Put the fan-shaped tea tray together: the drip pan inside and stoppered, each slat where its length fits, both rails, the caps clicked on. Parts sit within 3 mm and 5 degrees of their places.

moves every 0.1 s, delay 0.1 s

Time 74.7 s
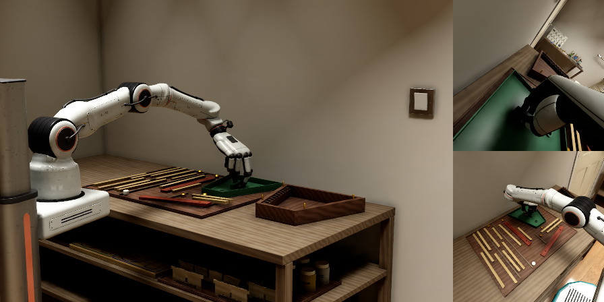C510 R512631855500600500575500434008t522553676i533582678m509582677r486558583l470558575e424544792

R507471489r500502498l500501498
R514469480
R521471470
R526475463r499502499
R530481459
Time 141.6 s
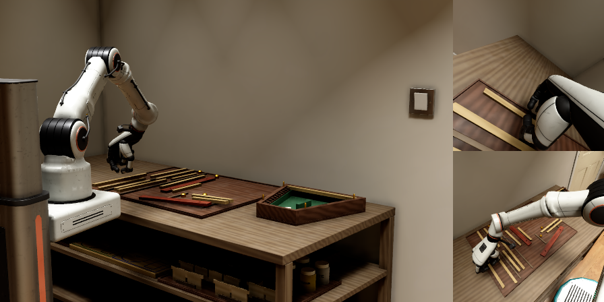C510 R395631893500600500427500568005t524548654i526586656m508562605r486557594l470556584e400515788

R522470516
R526472519
R526477519
R524482518500500499500
R523488517
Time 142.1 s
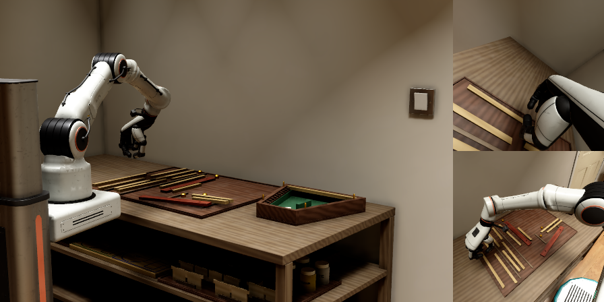C510 R407616903500600500426500568005t524548654i526586656m508562605r486557594l470556584e405520790

R521493516
R519496514
R517498512
R513499509
R509500506
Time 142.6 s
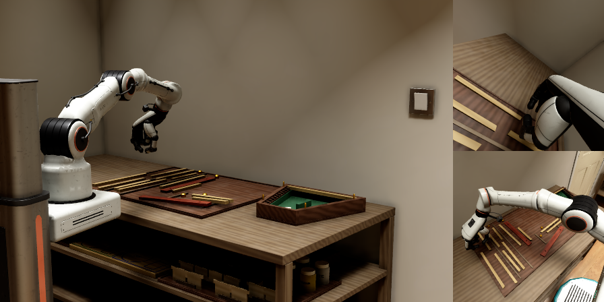C510 R417613911500600499426501568005t524548654i526586656m508562605r486557594l470556584e410535796

R505499503
hold
hold
hold
hold
